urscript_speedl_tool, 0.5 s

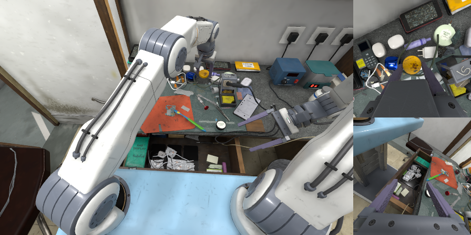R 242 484 266, -82 56 -11, -31 -27 91, 80. L 135 514 639, 11 96 26, 92 0 -39, 52. Camera 575, 0 81 58, 100 0 0

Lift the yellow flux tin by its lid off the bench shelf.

speedl(in_tool([0.000, 0.000, 0.000, 0.00, 0.00, 0.00]), a=5) # right
rq_move(0) # right
speedl(in_tool([0.009, 0.000, -0.030, 0.00, 0.00, 0.00]), a=5) # left
rq_move(128) # left
